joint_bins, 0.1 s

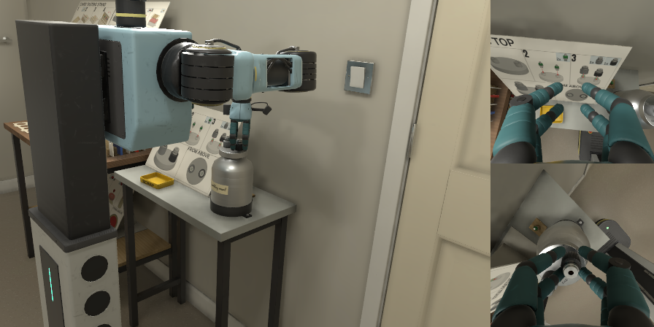R joints 89 1 -97 77 91 -83 -147, 445 75 226, -1 -1 -100, -73 -69 1, 17, tips 18 -17 132, 19 17 131, -19 17 131, -19 -17 131. L joints 77 92 -75 133 -112 70 -40, 455 344 316, 53 5 -85, 9 -100 0, 26, tips 19 21 131, 19 -21 131, -19 -21 131, -19 21 131. Torso joints 743. Base. Camera -413 -844 588, 66 68 -32, 73 -68 4

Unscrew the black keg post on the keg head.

128 129 128 129 128 129 131 38 128 129 128 128 128 128 128 127 128 128 129 128 128 128 128 128 128 128 128 59 128 128 128 128 128 128 128 128 128 128 128 128 128 128 128 128
